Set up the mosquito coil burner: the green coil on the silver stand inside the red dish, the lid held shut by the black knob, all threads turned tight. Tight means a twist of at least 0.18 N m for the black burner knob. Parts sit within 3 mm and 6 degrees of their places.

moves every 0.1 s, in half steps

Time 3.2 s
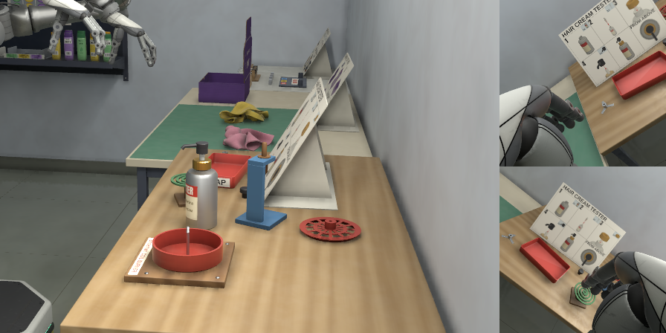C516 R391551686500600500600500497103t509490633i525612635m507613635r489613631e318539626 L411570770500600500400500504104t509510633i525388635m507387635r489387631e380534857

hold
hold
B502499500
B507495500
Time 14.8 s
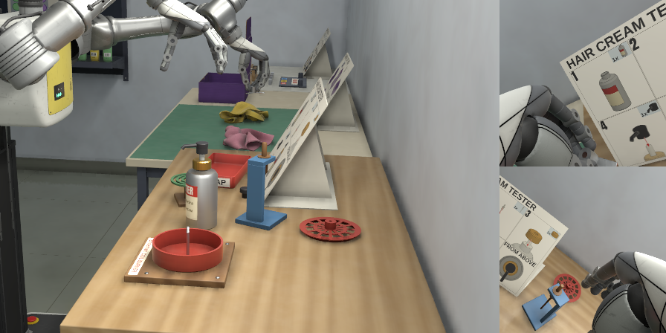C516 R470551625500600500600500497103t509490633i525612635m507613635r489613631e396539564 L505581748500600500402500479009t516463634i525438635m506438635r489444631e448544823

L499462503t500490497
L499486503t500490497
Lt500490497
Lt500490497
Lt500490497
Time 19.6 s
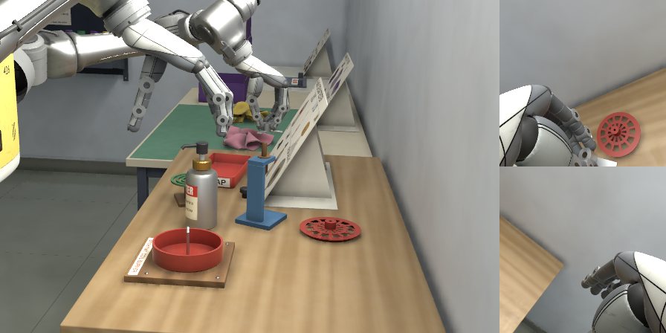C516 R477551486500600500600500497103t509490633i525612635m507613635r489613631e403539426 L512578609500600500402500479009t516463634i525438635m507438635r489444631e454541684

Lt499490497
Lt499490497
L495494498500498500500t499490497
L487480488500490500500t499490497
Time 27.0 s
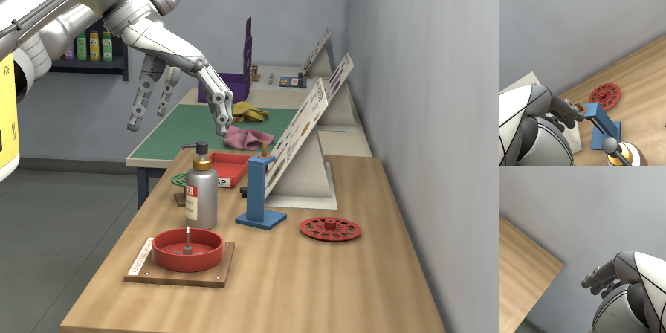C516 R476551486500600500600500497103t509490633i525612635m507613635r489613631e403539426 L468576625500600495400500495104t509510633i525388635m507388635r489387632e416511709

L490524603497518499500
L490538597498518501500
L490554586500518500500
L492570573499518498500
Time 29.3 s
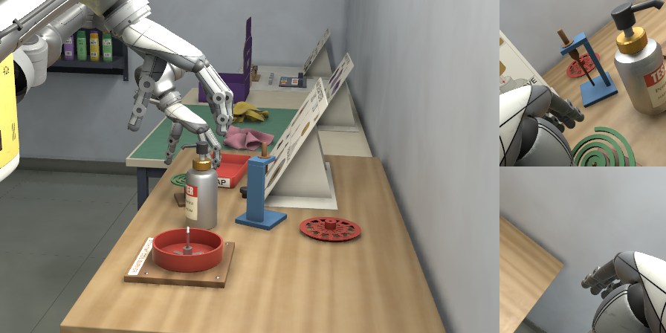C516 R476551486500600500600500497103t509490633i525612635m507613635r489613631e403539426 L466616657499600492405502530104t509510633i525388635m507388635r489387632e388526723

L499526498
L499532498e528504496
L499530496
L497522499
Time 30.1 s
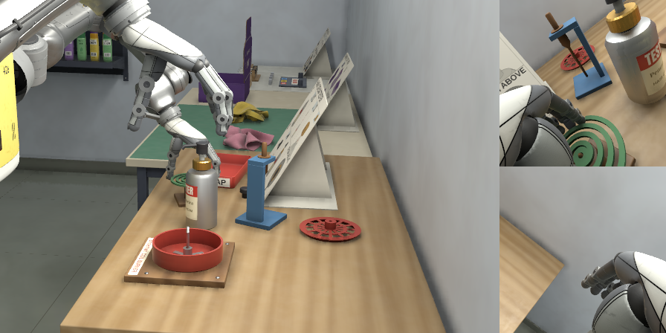C516 R476551486500600500600500497103t509490633i525612635m507613635r489613631e403539426 L466625656499600492405502531095t510504634i525395636m507392635r489392632e394528723

Lt500503500m500499500r500510500
Lt500496501i500498500m499500500r500502500
Lt500491502i500497500m499500500
Lt501490501m500502500
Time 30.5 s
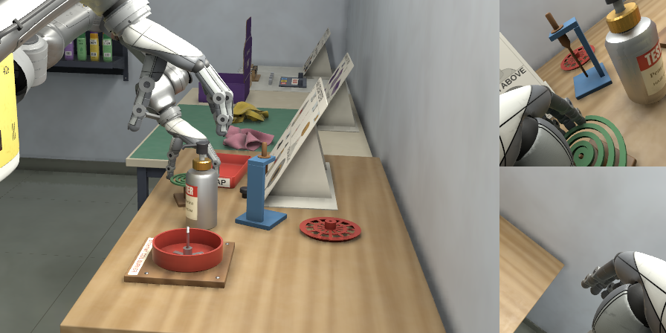C516 R477551486500600500600500497103t509490633i525612635m507613635r489613631e403539426 L466625656499600492405502531094t510504634i525396636m506392635r489397632e395528723

Lt500494501i500502501
Lt500495501m500504501
Lt500495501i500503501
Lt500494501m500504500
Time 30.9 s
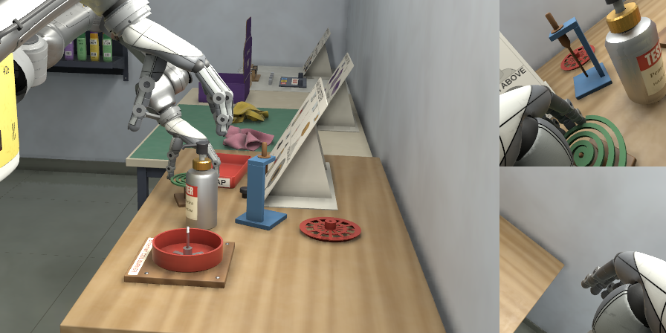C516 R477551486500600500600500497103t509490633i525612635m507613635r489613631e403539426 L466625656499600492405502530093t510503634i525396636m506392636r489396632e395528723

L497492499t500494501
L497480499
L498462501502496499500
L497444499500486500500
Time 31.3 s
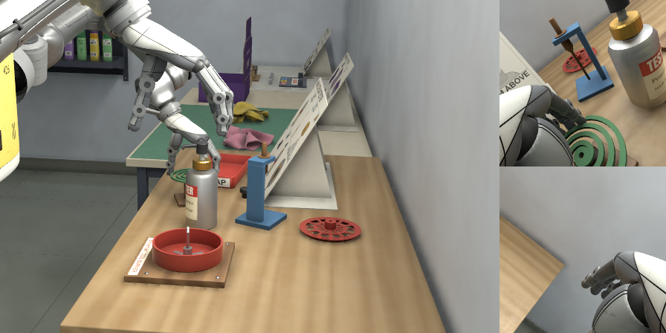C516 R477551487500600500600500497103t509490633i525612635m507613635r489613631e403539426 L466621656499600492404502529093t510503634i525396636m506392635r489397632e392527723

L498426494500480500500t500494501
L498408488500480500500t500494501
L499396479500480500500t500494501i499502500
L502396470500480500500t500494501
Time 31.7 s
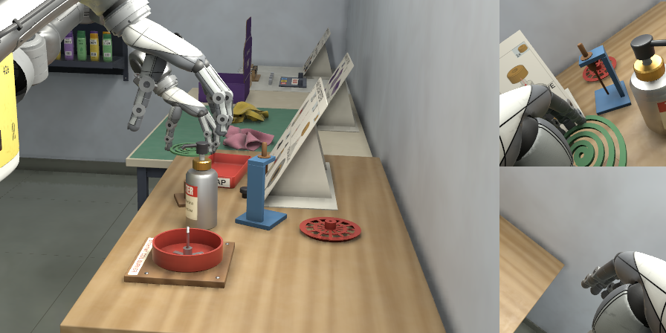C516 R476551486500600500600500497103t509490633i525612635m507613635r489613631e403539426 L466602654501600492401502514093t510503634i525396636m506392635r489397632e386523723

L502402459501480502500t500494501
L503408444501480502500t500494500
L506420428500480500500t500494500e582470473
L507436413500480500500t499494500
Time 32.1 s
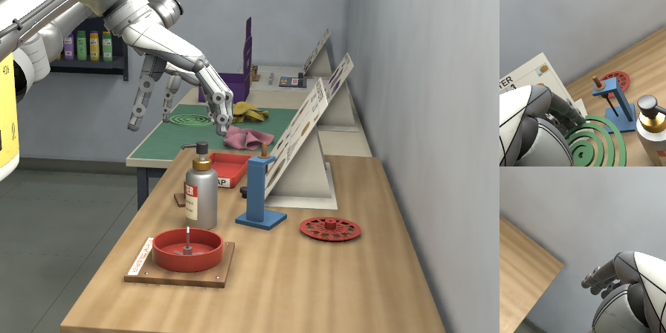C516 R476551487500600500600500497103t509490633i525612635m507613635r489613631e403539426 L467583642502600492400502499093t510503634i524396636m506392635r489397632e395518720

L508454402502480499500t499494501
L508472395503480501500t499494501
L506486392500480500500t499493501i500503500m500504500
L506494390500480500500t499493501e633462389
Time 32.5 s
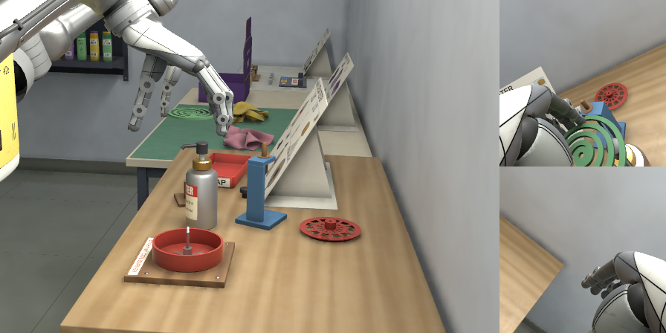C516 R477551486500600500600500497103t509490633i525612635m507613635r489613631e403539426 L469576620503600493401501483093t510503634i524396636m506392635r489397632e424510704

L506498392500480500500t499493501i500502500e619464375
L506498392500480500500t499492501e605472370
L506502392500482500500t499492501e591482366
L505506394500482500500t499492501
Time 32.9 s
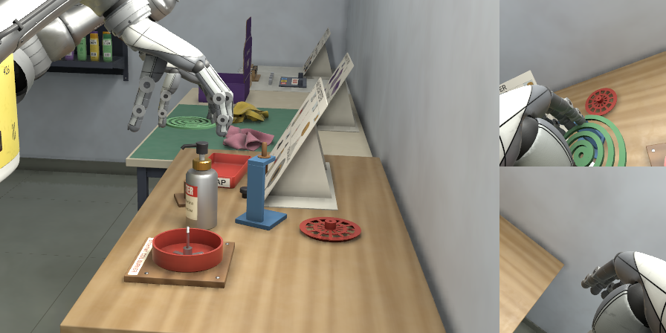C516 R477551486500600500600500497103t509490633i525612635m507613635r489613631e403539426 L471576597503600493405501468093t510503634i525396636m506392635r489397632e446504675

L506516398499480498500t499493501
L506530402499480498500t499493501
L504546409499480498500t499493501
L504564422499480498500t499493501
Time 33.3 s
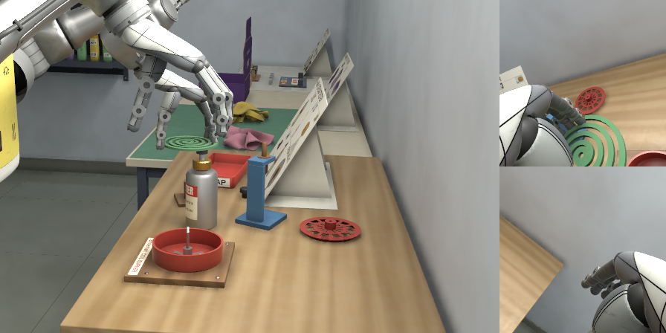C516 R476551486500600500600500497103t509490633i525612635m507613635r489613631e403539426 L472582575505600494411501454093t510503634i525396636m506392635r489397632e459506646

L503580437499480498500t499493501
L502592453498480501500t499493501
L500596470498480501500t499493501
L498596484497480499500t499493501
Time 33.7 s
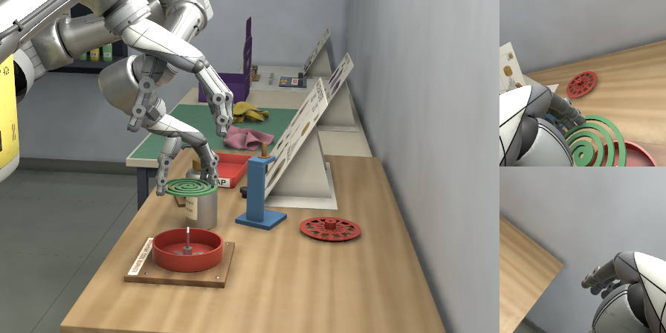C516 R477551486500600500600500497103t509490633i525612635m507613635r489613631e403539426 L473602563505600495420501441093t510503634i525396636m506392635r489397632e465519627

L499584492499484498500t499493501
L497564497499488498500t499493501
L496538501t499493501
L499514503t499493501
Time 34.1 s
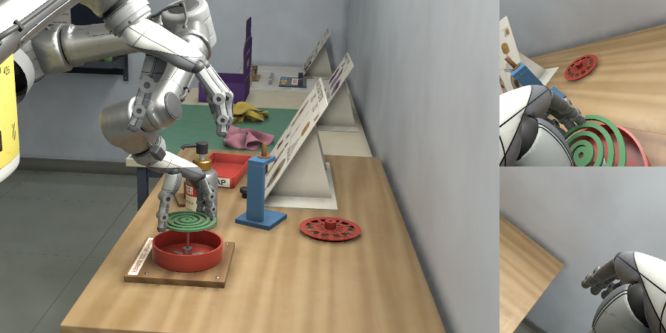C516 R477551486500600500600500497103t509490633i525612635m507613635r489613631e403539426 L473617562506600496426502433093t510503634i525396636m506392635r489397632e468530621

Lt499493501
Lt499493501
L496498501500498500500t498493501
Lt498493501
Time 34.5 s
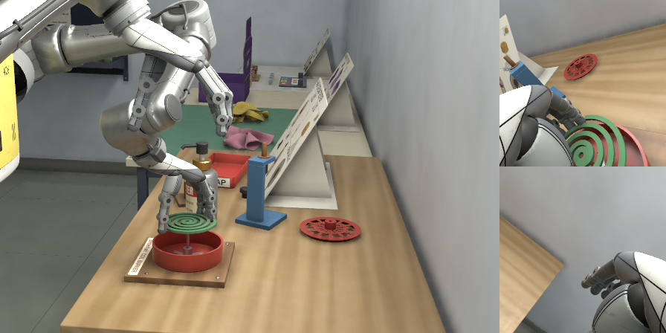C516 R476551486500600500600500497103t509490633i525612635m507613635r489613631e403539426 L473617562506600495426502433093t510503634i525396636m506392635r489397632e468530621

Lt498493501
L499500504t498492501
L499504504t498492500
L499506504t498493500
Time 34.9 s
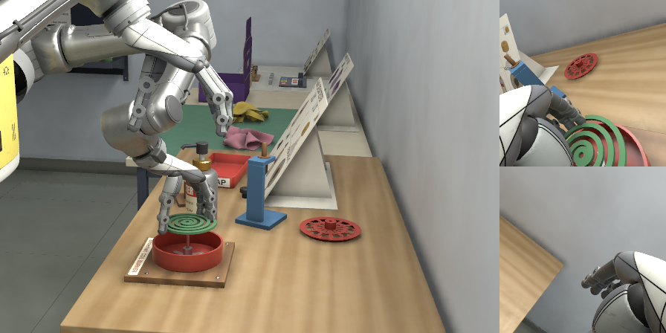C516 R476551486500600500600500497103t509490633i525612635m507613635r489613631e403539426 L473617562506600496426502433093t510503634i525396636m506392635r489397632e468530621

L499506503t498493501i500503501
L499506503t498493501
L499506503t498493501
L499506503t498493500
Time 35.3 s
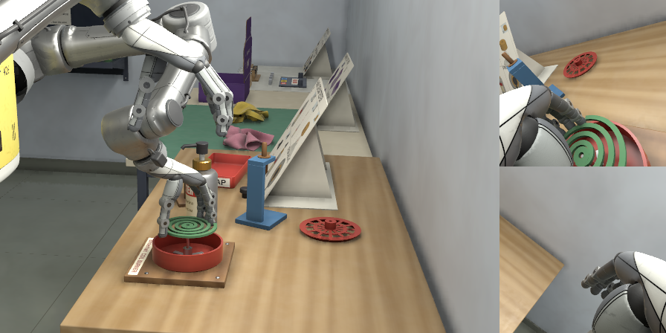C516 R477551486500600500600500497103t509490633i525612635m507613635r489613631e403539426 L473619562506600496426502433093t510503634i525396636m506392635r489397632e468532621

L499506503t498493501
L496504501t498493501
Lt498492501i500502500m501504500
Lt498492501
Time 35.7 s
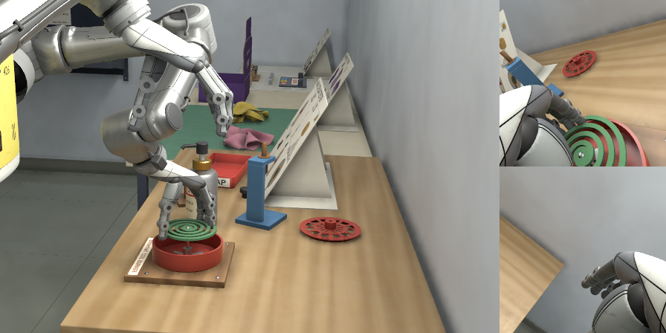C516 R477551486500600500600500497103t509490633i525612635m507613635r489613631e403539426 L473620562506600496426502433093t510503634i525396636m507392635r489397632e468532620

L499498503t498492501
Lt498493501
Lt498493501
Lt498493501
L497498503t498492501
Lt498492501
Lt498493501
Lt498493501
Lt498493501
L499500503t498492500
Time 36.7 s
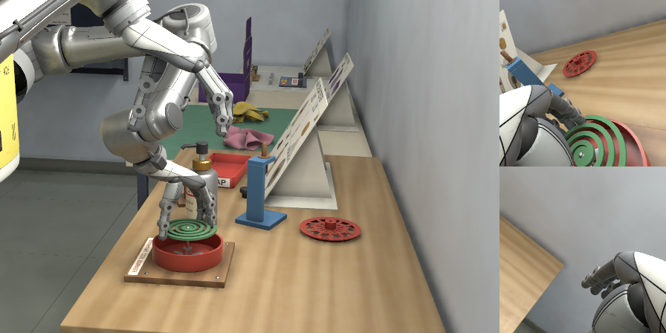C516 R476551486500600500600500497103t509490633i525612635m507613635r489613631e403539426 L473620562506600496426502433093t510503634i525396636m507392635r489397632e468532621

L497508503t498492500
L497516503t498493501m499504501
L498518501t498493501
L498514501t499495501m500503501
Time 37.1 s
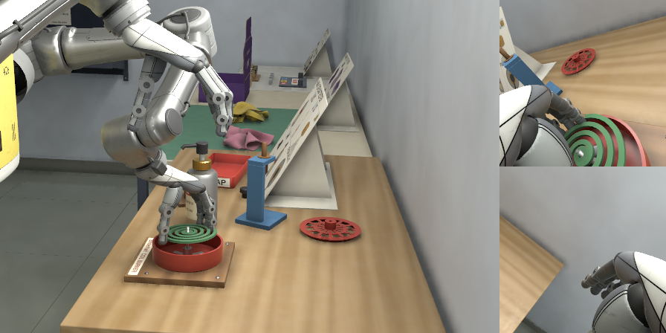C516 R476551486500600500600500497103t509490633i525612635m507613635r489613631e403539426 L473623562506600496426502433093t510503634i525396636m507392635r489397632e468534620

L499508503t500498500i500501500m501501500
L497502503t500500499i500499500m501500500r500499500
Lt500501500m500499499
Li500499500r500498500
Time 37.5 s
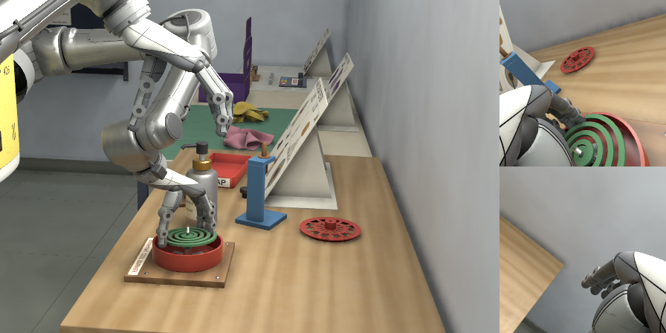C516 R476551486500600500600500497103t509490633i525612635m507613635r489613631e403539426 L473625562506600496426502433095t510504633i525395636m507391635r489396632e468535620

Lt500501500i500499500m500499499r500498500
Lt499503500i500496500m500497500r500495500
Lt499505500i500495500m500496501r500493500
Li500496500m499498501
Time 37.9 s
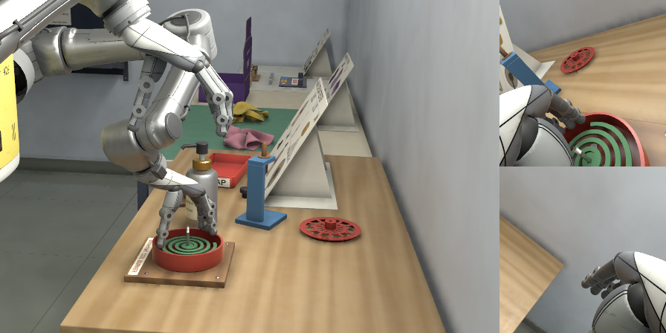C516 R477551486500600500600500497103t509490633i525612635m507613635r489613631e403539426 L473625562506600496426502433103t509508633i525391636m507388635r489391632e468535620

Lt500501500
hold
L498486501t501494501i499500500m500503500r500502500
L498460501501500502500t501491501i500503500m500506500r500506500
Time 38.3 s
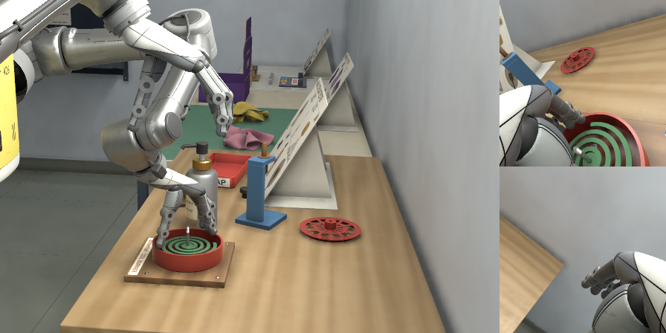C516 R477551486500600500600500497103t509490633i525612635m507613635r489613631e403539426 L473624562506600496426502433102t509508634i525391636m506389635r489389632e468535620

L510438509t502489500i500506499m500509500r500509500
L532432525t502490500i500507499m500510500r500510500
L555446542501500502500t501491500i500505498m500511500r500510500
L574472554t501491500i500505499m500511500r500510500
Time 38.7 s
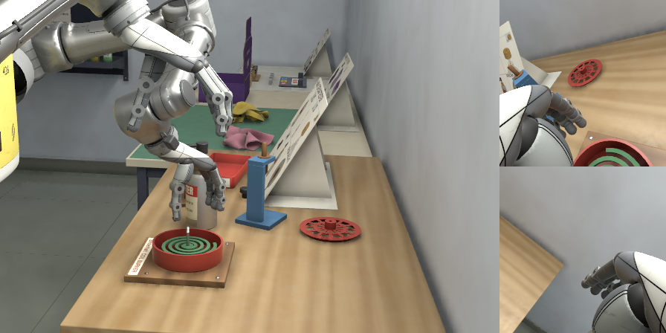C516 R476551486500600500600500497103t509490633i525612635m507613635r489613631e403539426 L480611567505600496426501433078t511494634i525400635m506401635r489401632e467526628

L585494561501500502500t502490500i500507500m500511500r500510500
L590504562t502490500i500509500m500510500r500511500
L588506562503500501500t502491500i500510500m500510500r500511500
L588508562t501491500i500511500m500511500r500511500
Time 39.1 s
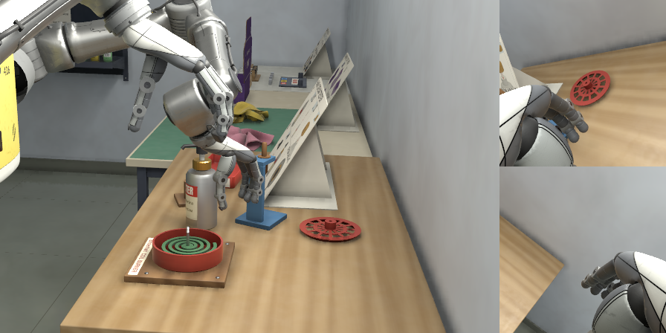C516 R477551486500600500600500497103t509490633i525612635m507613635r489613631e403539426 L499611579503600497426500433054t513482634i525410635m506415635r489415632e467526641

L588510562t501493500i500511500m500505500r500505500
L588512562500500500500t500498500i500506500m500505500r500504499
L588510562t500498500i500505500
L588512562500500500500t500499500i500501500m500501500r500502500
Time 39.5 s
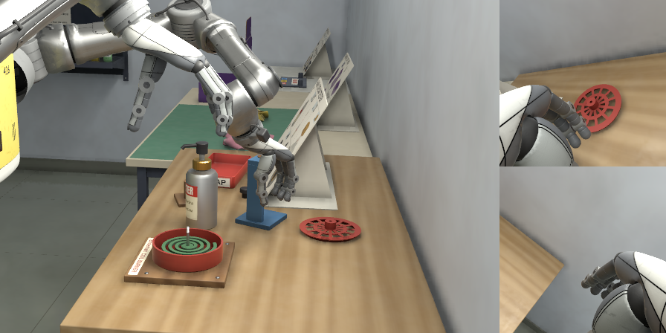C516 R477551486500600500600500497103t509490633i525612635m507613635r489613631e403539426 L519614592501600498426500433039t514477634i525420635m506423635r489422631e466530649

L588514562t500494499i500503500m500502500
L588516562502500499500t500499500m500501500
L585520559
L579528555
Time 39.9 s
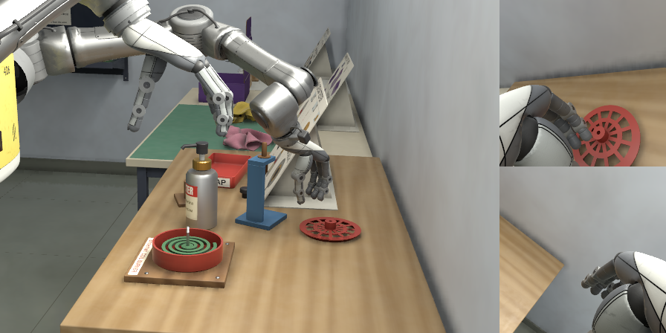C516 R477551486500600500600500497103t509490633i525612635m507613635r489613631e403539426 L539617605500600499426499433035t515474634i525423635m506424635r489423632e467536652

L565532547499500498500
L544534533502500499500
L523528517
hold
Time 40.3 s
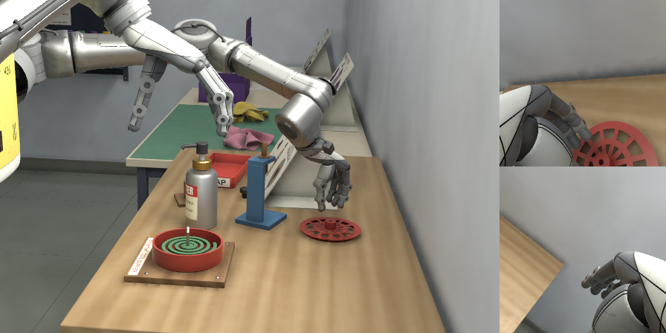C516 R477551486500600500600500497103t509490633i525612635m507613635r489613631e403539426 L550624612499600500426499433035t514475634i525423635m506424635r489423632e468543649

L498502501
hold
hold
L499514503
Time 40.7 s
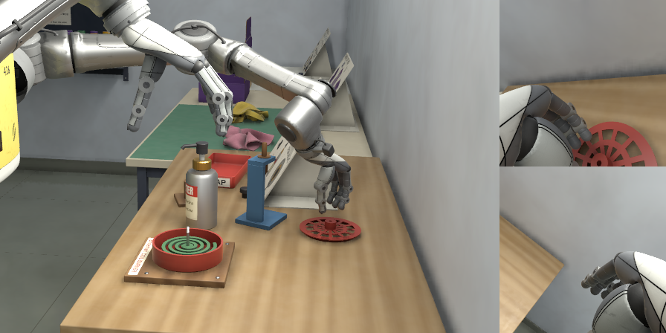C516 R476551486500600500600500497103t509490633i525612635m507613635r489613631e403539426 L550625612500600500426500433035t514475634i525423635m506424635r489423632e468543649

L499528503
L498532501
L496528501t500498500i500501500m500502500r500502500
L496522501t501495500i500505500m500505500r500505500
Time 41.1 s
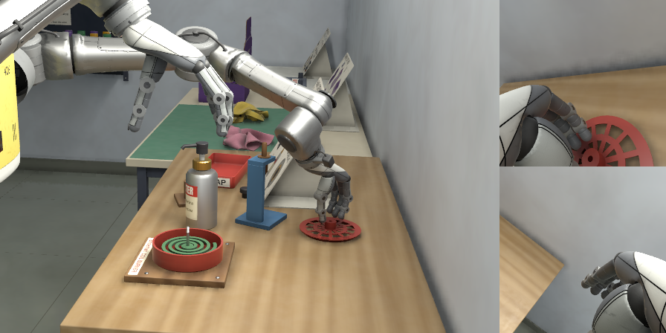C516 R477551486500600500600500497103t509490633i525612635m507613635r489613631e403539426 L550631612500600500426500433035t514474634i525423635m506424635r489423632e469547648

L496518501m500505500r500505500
L496510501t501495500i500505500m500505500r500506500
Lt501496500i500505500m500505500r500506500
L499498503t501496500i500505500m500505500r500506500
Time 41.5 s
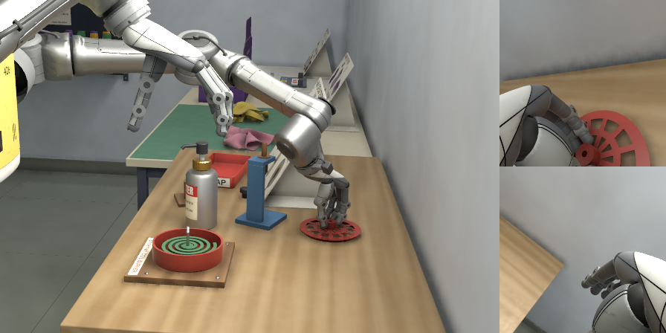C516 R477551486500600500600500497103t509490633i525612635m507613635r489613631e403539426 L550634612500600500426500433022t515468634i525430635m506431636r489431632e469549648

Lt501496500i500505500m500501500r500506500
Lt500499500i500501500m500501500r500505500
Lt501493498i500503499m500502499
Lt501488496i499506498m500505498
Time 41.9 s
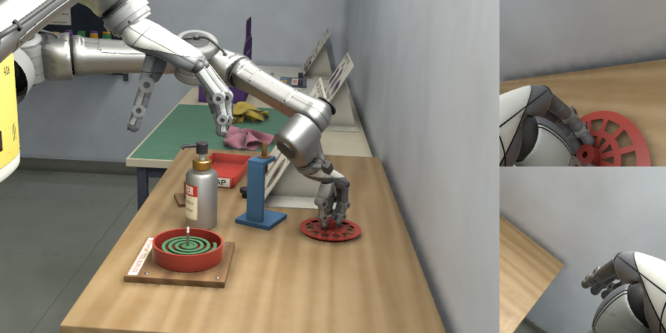C516 R477551486500600500600500497103t509490633i525612635m507613635r489613631e403539426 L550634612500600500426500433019t516467634i525432636m506432636r489437632e469549648

Lt501485496i499507498
L496494501t501486496m500505498
L491472493t501486496i499508497m500506498r500501500
L483450481t501487496
L464444458t501487496
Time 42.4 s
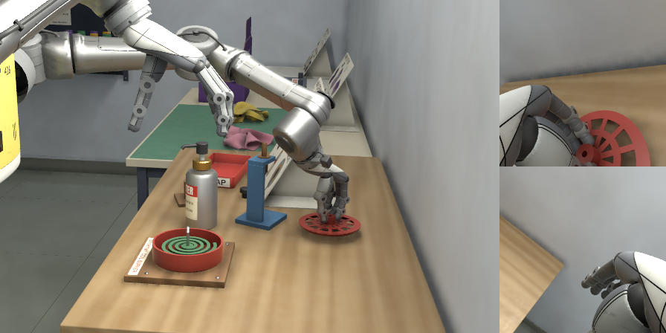C516 R477551486500600500600500497103t509490633i525612635m507613635r489613631e403539426 L548629610500600500426500433018t516466634i525432635m506432636r489438632e469545648

L449450433t501486496i499508498
L440458419t501486496
L437466416t501487496
L433472418t501487496
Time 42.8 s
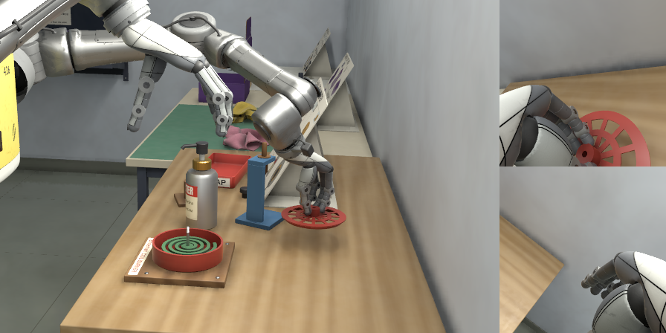C516 R476551486500600500600500497103t509490633i525612635m507613635r489613631e403539426 L536620594501600500426501433018t516466634i525432635m506432636r489438632e469537643

L428474422t501487496
L421474426t501487496
L417474432t501487496
L409474441t501487496
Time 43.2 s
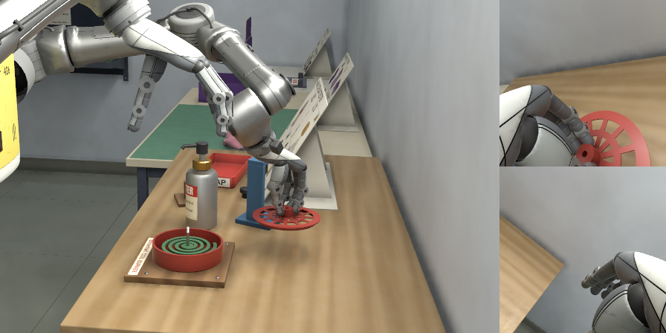C516 R477551486500600500600500497103t509490633i525612635m507613635r489613631e403539426 L520615578501600500426501433018t516466634i525432635m506432636r489438632e469532636

L406472450t501487496
L401474459t501487496
L397476466t501487496
L393478474t501487496
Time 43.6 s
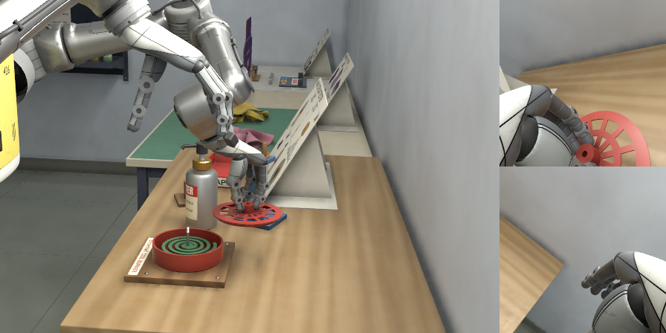C516 R476551486500600500600500497103t509490633i525612635m507613635r489613631e403539426 L499609569501600500426501433018t516466634i525432635m506432636r489438632e467527631

L393480479t501487496
L395490480t501487496e496486470
L404502481t501487496
L434520487t501487496
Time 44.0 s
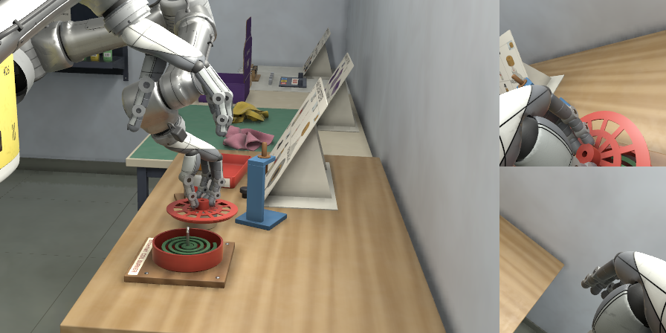C516 R476551486500600500600500497103t509490633i525612635m507613635r489613631e403539426 L478607565501600500426501433018t516466634i525432635m506432636r489438632e466523625

L464530494t501487497
L485522499t501487497
L494508502t501487496
Lt501486496
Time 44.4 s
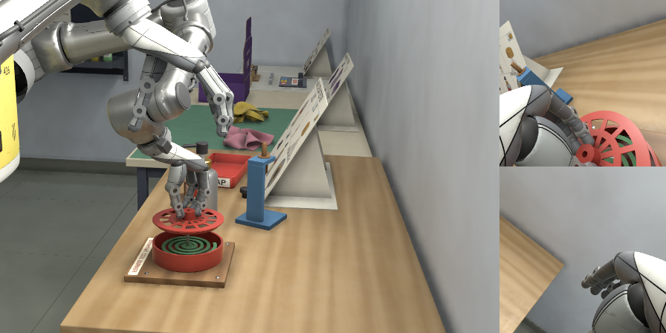C516 R477551486500600500600500497103t509490633i525612635m507613635r489613631e403539426 L473612564500600500426500433018t516466634i525432635m506432636r489439632e467526622

Lt501487496
Lt501487496
L498502501t501487496
L498508501t501487496
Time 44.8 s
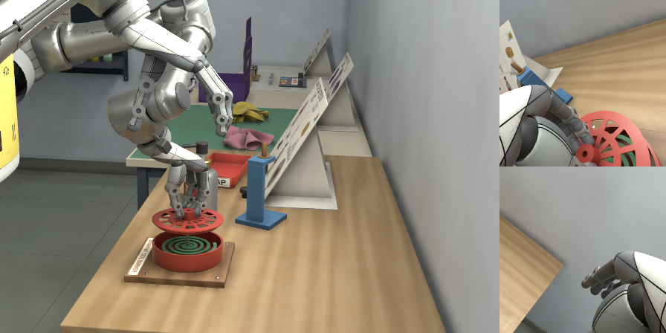C516 R476551486500600500600500497103t509490633i525612635m507613635r489613631e403539426 L473612564500600500426500433018t516466634i525432635m506432636r489439632e467526622

L496508501t501487496
L497508503t501487496
L497508503t501487496
L499508503t501487496
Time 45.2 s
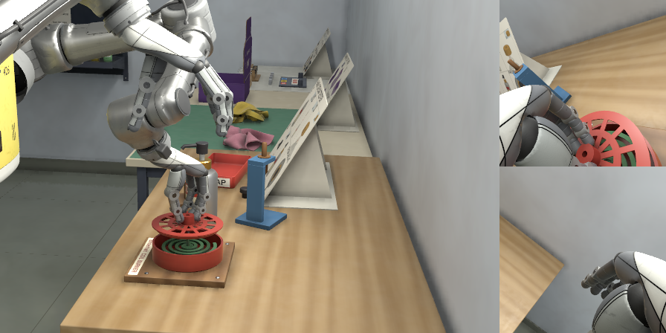C516 R476551486500600500600500497103t509490633i525612635m507613635r489613631e403539426 L473615564500600500426500433018t516466634i525432635m506432636r489439632e467528622

L499508503t501487496
L498508501t501487496
L496508501t501487496
L497508503t501487496
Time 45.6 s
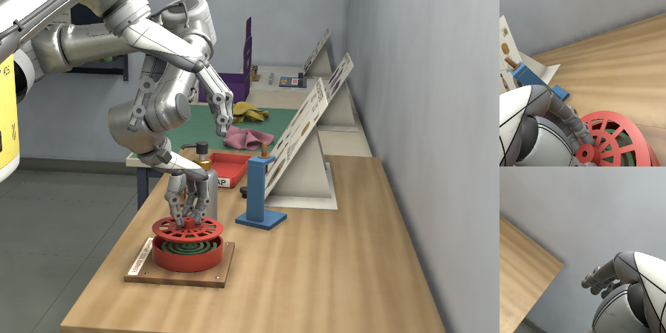C516 R477551486500600500600500497103t509490633i525612635m507613635r489613631e403539426 L473617563500600500426500433018t516466634i525432635m506432636r489439632e468529621

Lt500487496
Lt500487496
Lt500487496
Lt500487496
L498500501t500487496
L498510501t500487496
